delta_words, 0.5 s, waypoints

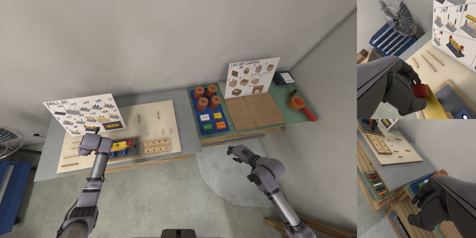R 320 740 90, 0 100 0, -57 0 82, 22, tips 15 29 124, 22 66 126, 5 65 125, -11 40 66, -27 38 60. L -534 775 146, 0 100 0, 100 0 10, 31, tips 15 -22 124, 22 -69 125, 5 -66 124, -11 -40 61, -27 -38 56. Base. Head 0 66. Camera 928, 0 91 41, 100 0 0

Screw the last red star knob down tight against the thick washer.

R right 0 close 1t500501500i500501500m500500500r500500500l500500499 L right 2 near 1 cw 63 close 14t500488498i499508499m500503499r500499495l500499496 B500500500
